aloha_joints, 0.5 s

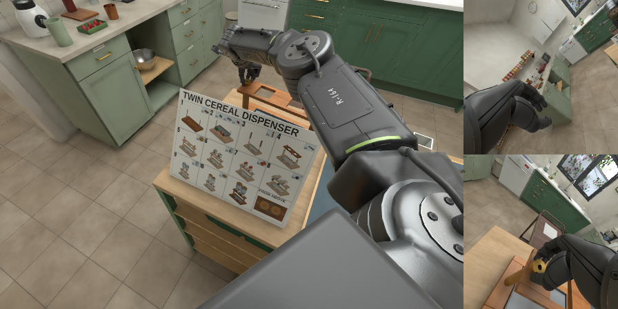R joints 92 32 -121 37 77 -67 87, 674 -460 183, 0 1 -100, 31 -95 0, 21, tips 12 22 104, 21 53 105, 4 56 105, -8 36 47, -18 35 43. L joints 115 73 -93 96 102 -52 -9, 572 330 455, 36 -11 -93, -79 50 -36, 16, tips 13 -25 105, 20 -53 105, 5 -54 106, -8 -34 55, -18 -33 50. Torso joints 853. Base. Head -33 52. Camera 119 -40 636, 52 -33 -79, -54 -84 0
[2.011, 1.278, -1.621, 1.683, 1.784, -0.901, -0.151, 0.20, 0.013, -0.025, 0.105, 0.020, -0.053, 0.105, 0.005, -0.054, 0.106, -0.008, -0.034, 0.055, -0.018, -0.033, 0.050, 1.613, 0.559, -2.113, 0.650, 1.349, -1.170, 1.510, 0.25, 0.012, 0.022, 0.104, 0.021, 0.053, 0.105, 0.004, 0.056, 0.105, -0.008, 0.036, 0.047, -0.018, 0.035, 0.043, 0.853, 0.000, 0.000, 0.000, -0.567, 0.908]

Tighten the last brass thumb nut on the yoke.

[2.011, 1.279, -1.621, 1.682, 1.786, -0.901, -0.154, 0.21, 0.013, -0.024, 0.105, 0.020, -0.053, 0.105, 0.005, -0.053, 0.106, -0.008, -0.034, 0.055, -0.018, -0.033, 0.050, 1.596, 0.524, -2.104, 0.586, 1.360, -1.207, 1.531, 0.04, 0.019, 0.062, 0.082, 0.017, 0.031, 0.094, 0.004, 0.034, 0.094, -0.008, 0.036, 0.047, -0.018, 0.034, 0.043, 0.853, 0.000, 0.000, 0.000, -0.567, 0.907]
